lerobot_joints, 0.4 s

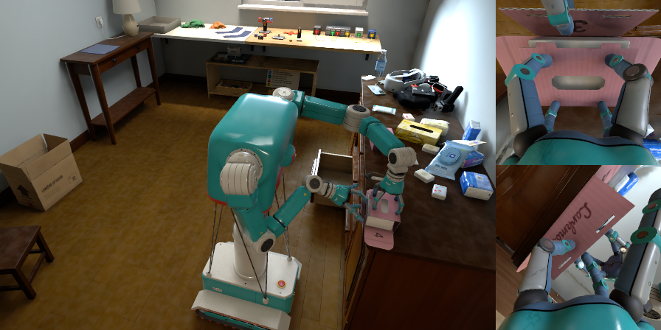R joints 13 -6 -50 113 -45 -69 46, 446 16 62, 93 14 -34, 34 -2 94, 18, tips 0 -16 122, 98 0 106, 0 15 123, -94 0 110. L joints 88 20 -71 65 85 -89 16, 532 28 74, -2 0 -100, -70 71 1, 98, tips 0 56 123, 55 0 123, 0 -56 122, -57 0 122. Torso joints 316. Base. Camera 299 -1032 924, -24 78 -58, 96 29 0
{"right_j1.pos": 13.2, "right_j2.pos": -5.8, "right_j3.pos": -49.9, "right_j4.pos": 112.9, "right_j5.pos": -45.3, "right_j6.pos": -68.6, "right_j7.pos": 45.5, "right_grip.pos": 14, "right_thumb_x.pos": 0.0, "right_thumb_y.pos": -15.8, "right_thumb_z.pos": 121.9, "right_index_x.pos": 98.4, "right_index_y.pos": 0.0, "right_index_z.pos": 106.5, "right_middle_x.pos": 0.0, "right_middle_y.pos": 15.2, "right_middle_z.pos": 123.2, "right_ring_x.pos": -94.4, "right_ring_y.pos": 0.0, "right_ring_z.pos": 109.8, "left_j1.pos": 88.4, "left_j2.pos": 20.5, "left_j3.pos": -71.0, "left_j4.pos": 65.1, "left_j5.pos": 85.3, "left_j6.pos": -89.4, "left_j7.pos": 15.8, "left_grip.pos": 78, "left_thumb_x.pos": 0.0, "left_thumb_y.pos": 55.6, "left_thumb_z.pos": 123.1, "left_index_x.pos": 54.9, "left_index_y.pos": 0.0, "left_index_z.pos": 122.6, "left_middle_x.pos": 0.0, "left_middle_y.pos": -56.2, "left_middle_z.pos": 122.5, "left_ring_x.pos": -57.5, "left_ring_y.pos": 0.0, "left_ring_z.pos": 122.4, "t1.pos": 316.3, "forward.pos": 0.0, "left.pos": 0.0, "turn_left.pos": 0.0}

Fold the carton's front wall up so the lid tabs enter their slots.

{"right_j1.pos": 12.5, "right_j2.pos": -6.0, "right_j3.pos": -50.6, "right_j4.pos": 113.5, "right_j5.pos": -44.6, "right_j6.pos": -70.3, "right_j7.pos": 44.8, "right_grip.pos": 15, "right_thumb_x.pos": 0.0, "right_thumb_y.pos": -17.9, "right_thumb_z.pos": 122.9, "right_index_x.pos": 99.0, "right_index_y.pos": 0.0, "right_index_z.pos": 105.8, "right_middle_x.pos": 0.0, "right_middle_y.pos": 15.1, "right_middle_z.pos": 123.2, "right_ring_x.pos": -93.9, "right_ring_y.pos": 0.0, "right_ring_z.pos": 109.5, "left_j1.pos": 88.2, "left_j2.pos": 20.3, "left_j3.pos": -71.0, "left_j4.pos": 64.5, "left_j5.pos": 85.2, "left_j6.pos": -89.1, "left_j7.pos": 15.4, "left_grip.pos": 55, "left_thumb_x.pos": 0.0, "left_thumb_y.pos": 43.0, "left_thumb_z.pos": 123.1, "left_index_x.pos": 33.3, "left_index_y.pos": 0.0, "left_index_z.pos": 121.7, "left_middle_x.pos": 0.0, "left_middle_y.pos": -33.3, "left_middle_z.pos": 121.8, "left_ring_x.pos": -33.2, "left_ring_y.pos": 0.0, "left_ring_z.pos": 121.7, "t1.pos": 316.4, "forward.pos": 0.0, "left.pos": 0.0, "turn_left.pos": 0.0}
